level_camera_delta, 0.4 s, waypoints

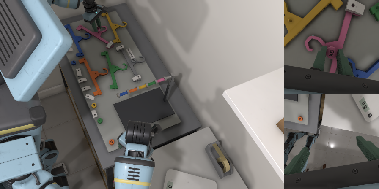R 50 992 335, -1 100 0, 77 1 -64, 110. L -157 1231 1166, 22 97 -14, -55 0 -84, 25. Base. Camera 2072, 7 86 51, 100 -8 0

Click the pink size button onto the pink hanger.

R500500500 L501521499501499500476 B500500500
